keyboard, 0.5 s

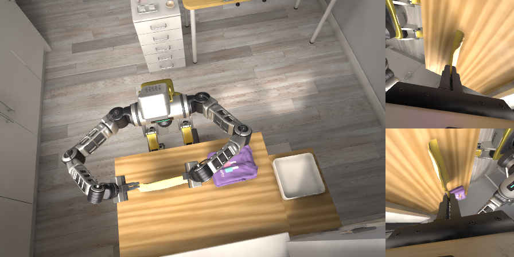R -317 1231 256, 59 74 32, -18 -26 95, 4. L -85 1232 300, -41 89 17, 18 26 -95, 3. Base. Camera 1459, -4 91 40, 100 4 0

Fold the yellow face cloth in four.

R> d9 f41 s47 i4 x4 L> d8 f41 s47 i4 j1 x3
